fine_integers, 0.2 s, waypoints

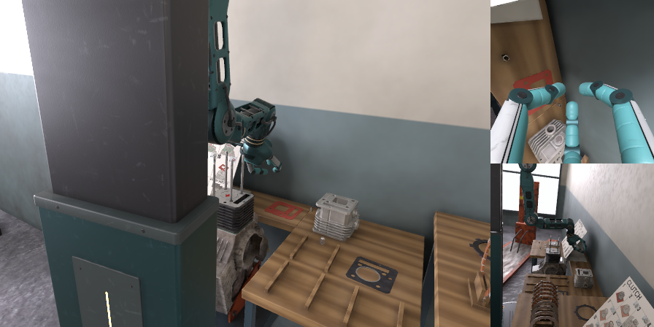R 515 -24 146, 70 -19 -68, 42 -67 62, 24, tips 0 -20 152, 17 10 152, -18 10 153. Base. Camera -437 -292 485, 89 33 -32, 36 -93 4
51541,-2399,14568,23449,9088,8778,2366,0,-1993,15223,1736,1002,15233,-1768,1020,15263,0,0,0

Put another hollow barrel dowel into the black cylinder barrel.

49822,-2383,12388,25650,6083,7779,2405,0,-1986,15224,1778,1030,15246,-1796,1033,15275,-21,0,2
